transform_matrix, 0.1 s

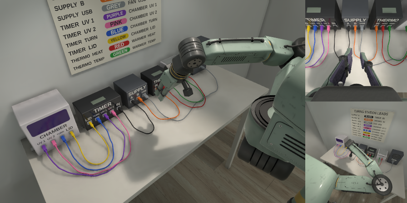R 637 -33 165, 50 0 -86, 0 -100 0, 22. Base. Camera 156 394 647, 61 -48 -63, -63 -77 -3
matrix: 0.865 0.000 0.502 0.637 -0.001 -1.000 0.001 -0.033 0.502 -0.001 -0.865 0.165; gripper: 0.022
base: 0.000 0.000 0.000

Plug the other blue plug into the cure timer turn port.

done
